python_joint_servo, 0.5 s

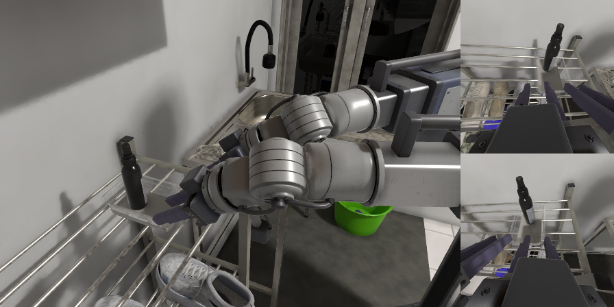R joints -12 37 24 -39 -52 66, 668 -157 1032, 70 -36 -62, -56 -81 -18, 29. L joints -14 74 75 32 -47 -29, 720 -89 1031, 58 -53 -62, -56 -81 17, 29. Torso joints 689. Camera 690 312 1387, -16 -83 -54, -98 20 -1
right.servo_j([-0.213, 0.037, 0.024, -0.679, -0.912, 1.147])
right.gripper.move(0.029)
left.servo_j([-0.242, 0.074, 0.075, 0.551, -0.812, -0.509])
left.gripper.move(0.029)
torso.move(0.689)

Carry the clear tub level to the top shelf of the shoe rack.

right.servo_j([-0.388, 0.018, 0.005, -0.811, -1.020, 1.331])
left.servo_j([-0.175, 0.034, 0.035, 0.634, -0.822, -0.605])
